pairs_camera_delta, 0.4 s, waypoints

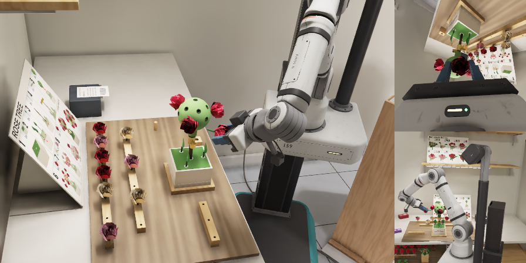R 67 7 1069, -53 12 84, -64 59 -49, 43. Base. Camera 870, 8 -82 -57

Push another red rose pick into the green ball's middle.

position x=+12 y=-15 z=+11 rotation rx=+4.4 ry=-2.2 rz=+3.7 grip=-10
